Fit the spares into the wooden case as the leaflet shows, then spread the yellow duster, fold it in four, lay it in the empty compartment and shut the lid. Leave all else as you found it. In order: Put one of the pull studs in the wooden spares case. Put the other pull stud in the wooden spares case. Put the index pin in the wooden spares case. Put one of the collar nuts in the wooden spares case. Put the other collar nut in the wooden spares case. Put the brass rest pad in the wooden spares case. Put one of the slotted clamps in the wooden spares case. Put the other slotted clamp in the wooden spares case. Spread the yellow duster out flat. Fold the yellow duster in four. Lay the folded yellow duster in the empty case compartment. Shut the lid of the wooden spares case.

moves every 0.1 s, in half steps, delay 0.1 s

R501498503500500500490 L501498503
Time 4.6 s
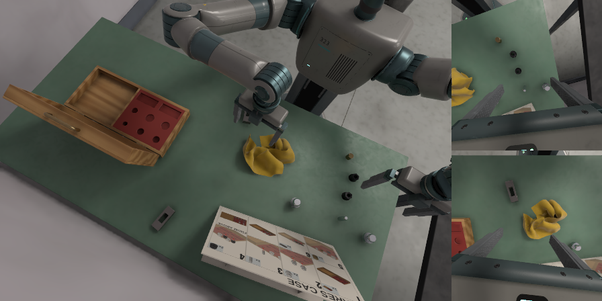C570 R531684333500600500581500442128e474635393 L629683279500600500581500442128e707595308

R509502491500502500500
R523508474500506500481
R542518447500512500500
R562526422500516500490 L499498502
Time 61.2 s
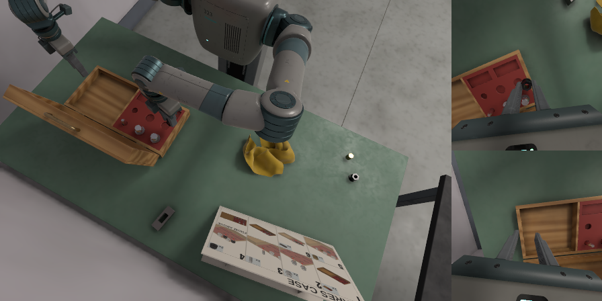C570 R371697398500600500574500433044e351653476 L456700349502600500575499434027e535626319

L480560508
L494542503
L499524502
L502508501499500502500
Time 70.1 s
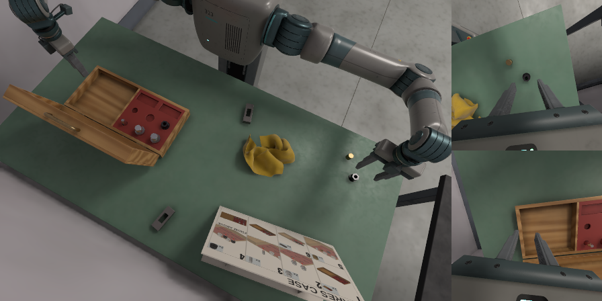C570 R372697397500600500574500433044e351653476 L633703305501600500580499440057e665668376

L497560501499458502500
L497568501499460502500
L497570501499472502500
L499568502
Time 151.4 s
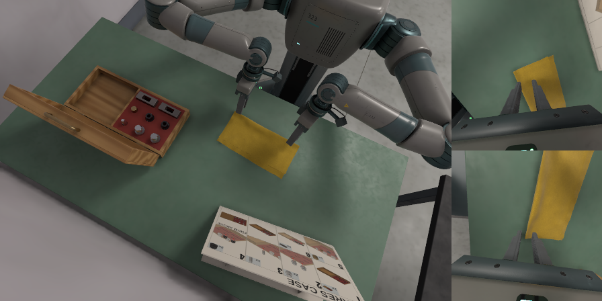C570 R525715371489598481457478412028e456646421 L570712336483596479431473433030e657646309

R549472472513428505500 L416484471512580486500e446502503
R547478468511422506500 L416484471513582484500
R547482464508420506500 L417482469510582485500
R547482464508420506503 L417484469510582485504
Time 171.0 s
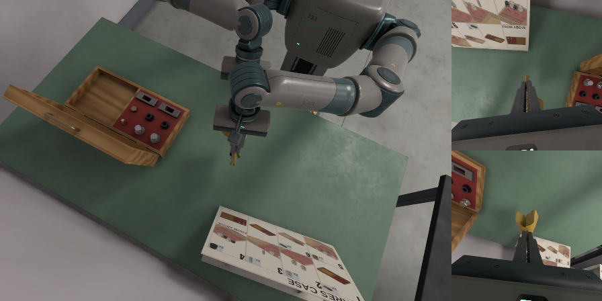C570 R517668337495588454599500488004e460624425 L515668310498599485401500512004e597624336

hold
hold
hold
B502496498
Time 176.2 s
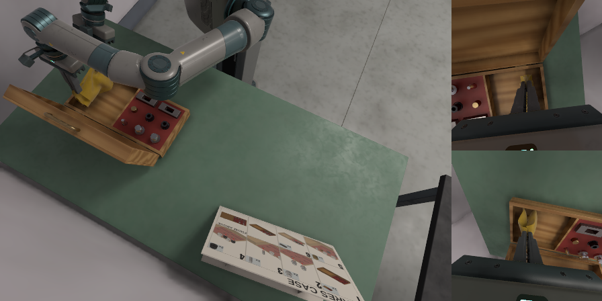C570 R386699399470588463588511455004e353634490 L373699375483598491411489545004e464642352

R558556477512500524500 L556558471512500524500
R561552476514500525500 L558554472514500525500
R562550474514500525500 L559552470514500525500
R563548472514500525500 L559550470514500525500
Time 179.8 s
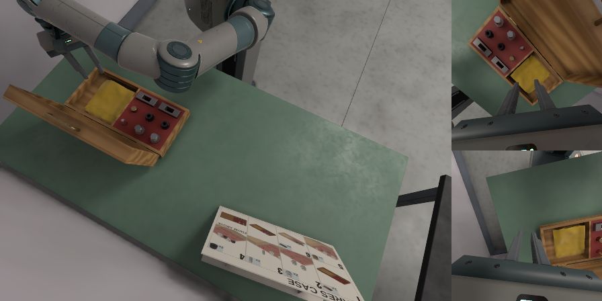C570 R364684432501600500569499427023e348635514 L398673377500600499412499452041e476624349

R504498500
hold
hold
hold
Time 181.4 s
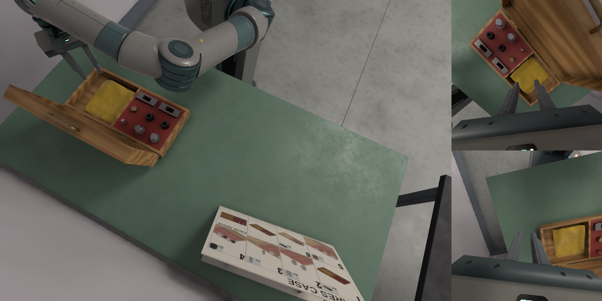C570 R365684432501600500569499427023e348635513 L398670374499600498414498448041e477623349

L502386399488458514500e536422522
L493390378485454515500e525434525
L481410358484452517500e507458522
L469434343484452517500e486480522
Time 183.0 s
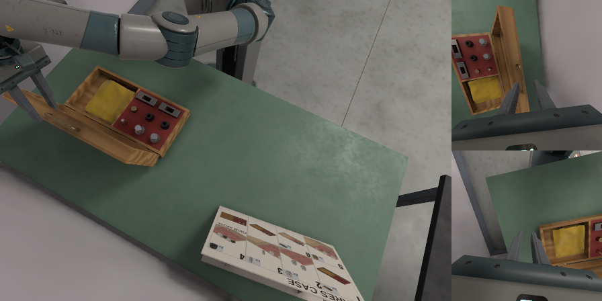C570 R365684432501600500569499427023e348635513 L389648326489597477456474414038e476611357

L504536500
L504552500
L504560500499500502496
L504560502
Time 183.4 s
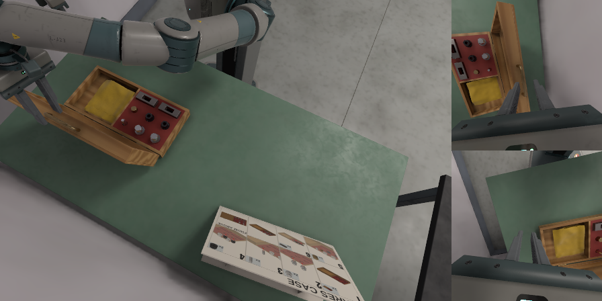C570 R365684432501600500569499427023e348635513 L389654326489597477456474414034e477614353

L505554503
L504538502
L504520502
hold
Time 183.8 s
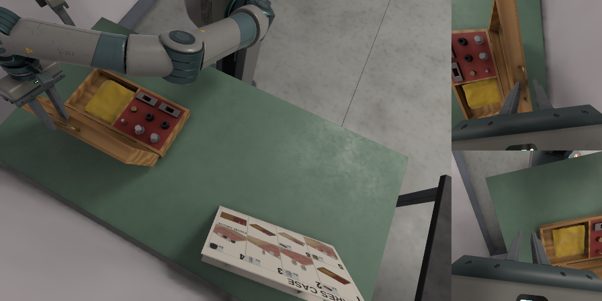C570 R365684432501600500569499427023e348635513 L389661326488596476456474414034e479617350

hold
hold
L504500502500498500493
hold
L504498502500500500493
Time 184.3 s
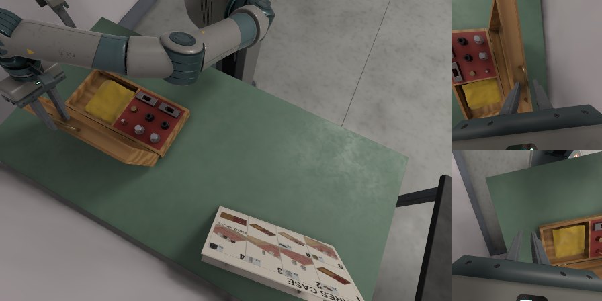C570 R365684432501600500569499427023e348635513 L389662326488596477457474414028e480618350

hold
L503498499500500500493
L503498499
L503498499500500500495
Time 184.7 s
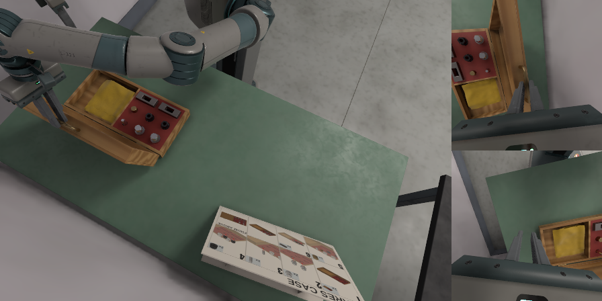C570 R365684432501600500569499427023e348635513 L389662326488597477457474414014e480618350

hold
L504498502500500500497
hold
L504498502500498500497
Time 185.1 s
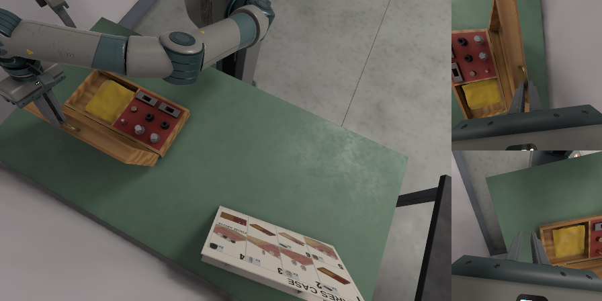C570 R365684432501600500569499427023e348635513 L389662326488597477456474414010e479618350

L504498502500498500497
L504498502500498500497
L504498502500498500497
L504498502500498500497
L504498502500498500497
L504498502500498500497
L504498505500498500497
L512492520502498501497e506492501
L523486542502496501497
L537480570
L550478597
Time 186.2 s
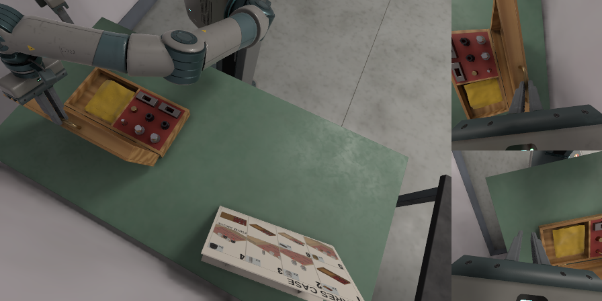C570 R365684432501600500569499427023e348635513 L390660329488596476456474414010e481616350

L563484620e548474487
L571494635502498501497e550474488
L574510642e544476490
L575526644e536484492
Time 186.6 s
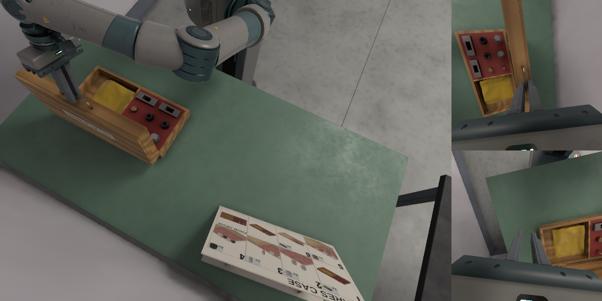C570 R365684432501600500569499427023e348635513 L399658346488596475457472414010e488612348

L572542641e526490494
L571558638e514498494
L568574632e505504496
L565588625505498498497e493512496
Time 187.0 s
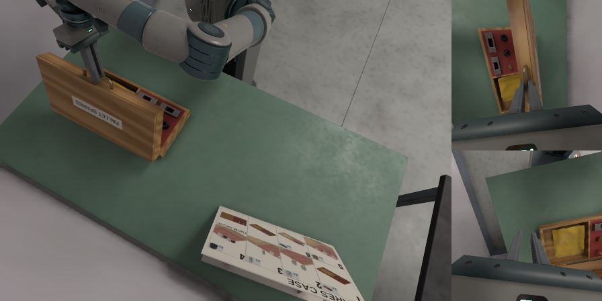C570 R365684432501600500569499427023e348635513 L410664368488596475457472414010e494609347

L559602615e481520497
L554612606e471526498
L547616591503500499500
L539614575
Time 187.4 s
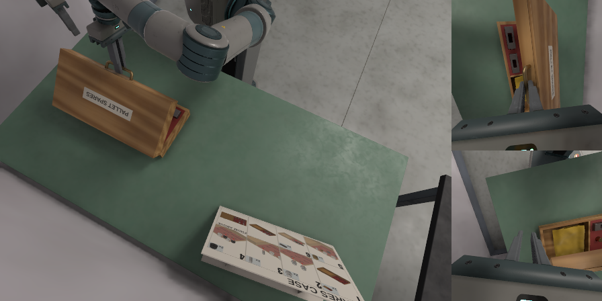C570 R365684432501600500569499427023e348635513 L419679385488596476457473414010e493610347

L530606559
L522592544
L515576531
L511562522
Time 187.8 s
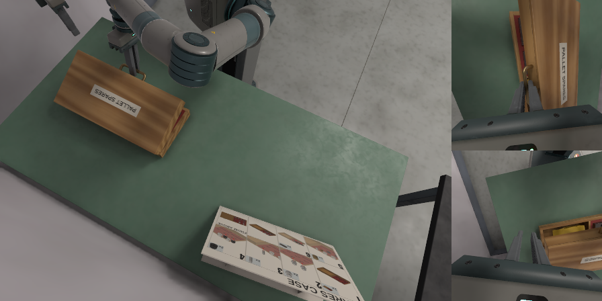C570 R365684432501600500569499427023e348636513 L424694394488596477457474413010e487615347

L508552518
L507544513
L504538509
L502532508e487516500
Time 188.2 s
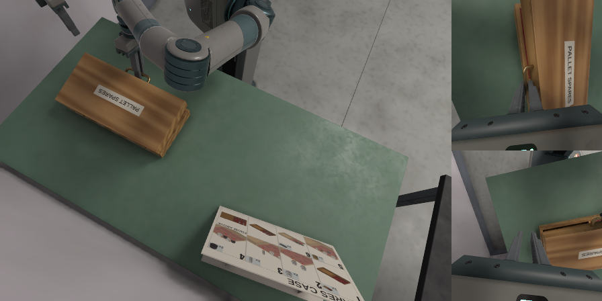C570 R365684432501600500569499427023e348635513 L425703397488597477457474413010e483620347

L503526506
L502522505
L503520504
L501518503
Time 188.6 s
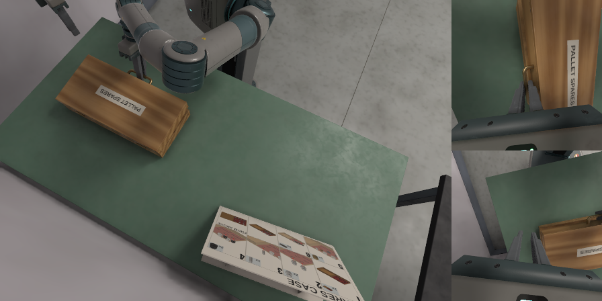C570 R365684432501600500569499427023e348635513 L426707398488597477457474413010e481621347

L501516503
L501514503
L500512500
L500510500
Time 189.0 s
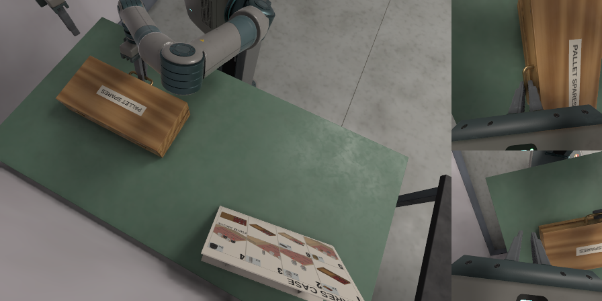C570 R365684432501600500569499427023e348635513 L426710398489597477457474413010e480623347

L500508500
L500508500
L500508500
L500508500
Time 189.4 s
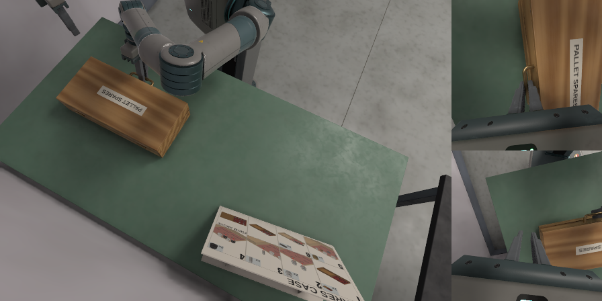C570 R365684432501600500569499427023e348635513 L426712399489597477457474413010e479624346

L500506500
hold
hold
hold
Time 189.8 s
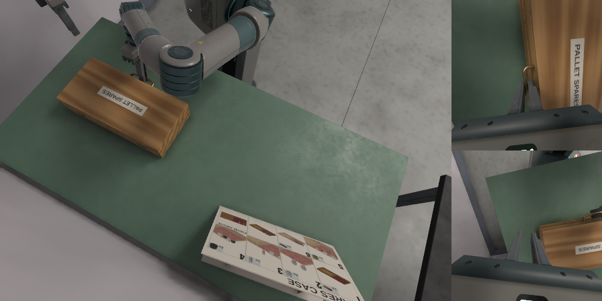C570 R365684432501600500569499427023e348635513 L426713399489597477457474413010e479625346

hold
L500494500500500500510
L500488500500500500508
L502472505
L506452510
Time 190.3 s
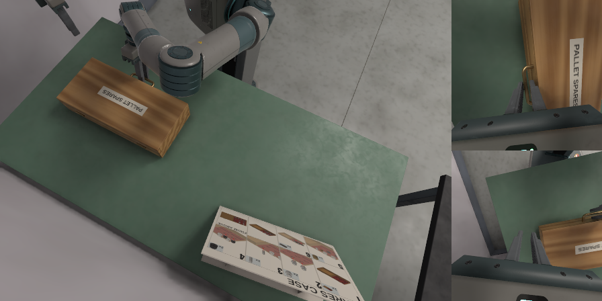C570 R365684432501600500569499427023e348635513 L426713399489597477457474413018e479625347

L510434515
L512418516503500499515
L510402515512500495500
L509386514522500489514
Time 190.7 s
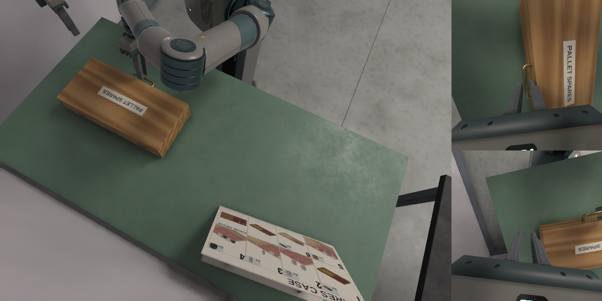C570 R365684432501600500569499427023e348635513 L427702401489597478457475413033e482618348

L508376511531500485500e550468488
L507374508534500484513
L507390508530500487500
L505414507522500489500
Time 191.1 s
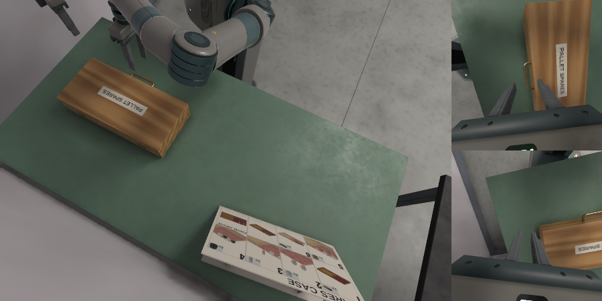C570 R365684432501600500569499427023e348635513 L427684402496600492456491411060e489613346

L504446505513500493500
hold
hold
hold
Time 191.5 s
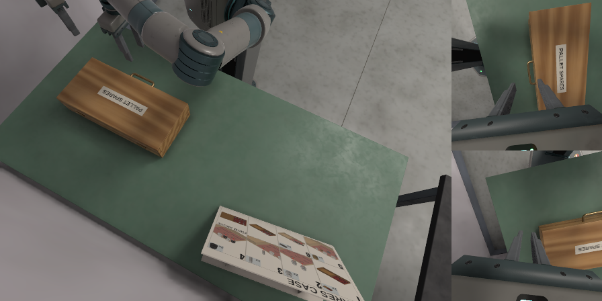C570 R365684432501600500569499427023e348635513 L428676403500600499456499410060e491612346

hold
hold
hold
hold
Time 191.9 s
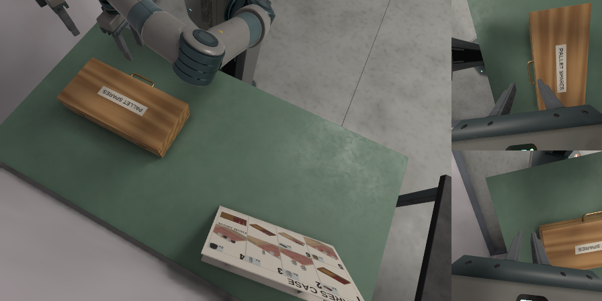C570 R365684432501600500569499427023e348635513 L428676403500600500456500410060e491612346

hold
hold
hold
hold
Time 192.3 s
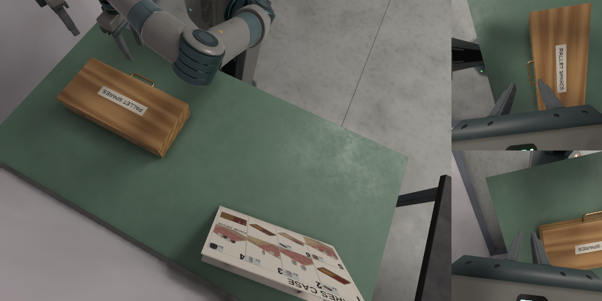C570 R365684432501600500569499427023e348635513 L428676403500600500456500410060e491612346

done
